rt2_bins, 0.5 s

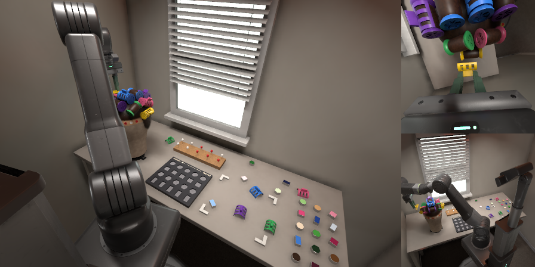R 537 352 311, -11 -14 -98, -92 39 5, 23. Base. Camera -203 -259 672, 81 19 -56, 26 -96 6

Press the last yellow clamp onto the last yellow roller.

0 119 129 112 125 131 131 255 128 128 128
